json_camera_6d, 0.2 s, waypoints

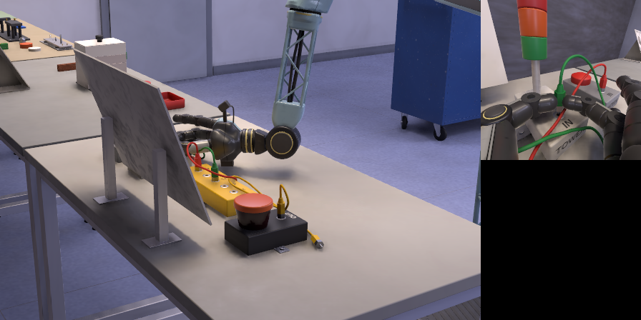R -169 -48 1912, -99 -1 16, 15 -33 93, 6, tips 0 -17 158, 30 95 176, 0 12 161, -30 95 176. Camera 647, 0 -95 -33
{"arm": {"position": [-0.169, -0.048, 1.912], "rotation": [-0.045, -0.945, -0.324, 0.151, -0.327, 0.933], "gripper": 0.006, "thumb": [0.000, -0.017, 0.158], "index": [0.030, 0.095, 0.176], "middle": [0.000, 0.012, 0.161], "ring": [-0.030, 0.095, 0.176]}}

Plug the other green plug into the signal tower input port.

{"arm": {"position": [-0.169, -0.040, 1.915], "rotation": [-0.045, -0.945, -0.324, 0.151, -0.327, 0.933], "gripper": 0.000, "thumb": [0.000, 0.001, 0.146], "index": [0.030, 0.096, 0.175], "middle": [0.000, -0.017, 0.140], "ring": [-0.030, 0.096, 0.176]}}
